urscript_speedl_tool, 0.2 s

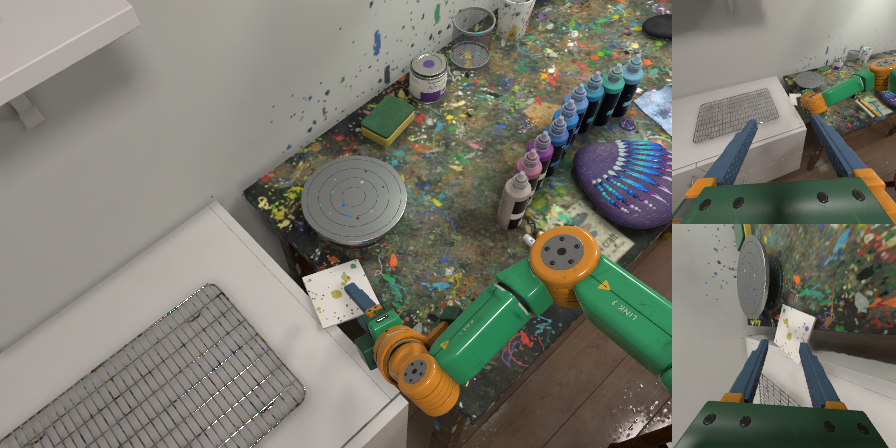R -37 791 363, -36 60 71, 29 80 -53, 45. L 16 539 22, -34 48 81, 91 -3 41, 80. Camera 868, -7 84 54, 100 9 0

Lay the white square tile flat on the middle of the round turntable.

speedl(in_tool([-0.020, 0.089, -0.024, 0.00, 0.00, 0.00]), a=5) # right
rq_move(111) # right
speedl(in_tool([0.000, 0.000, 0.000, 0.00, 0.00, 0.00]), a=5) # left
rq_move(0) # left
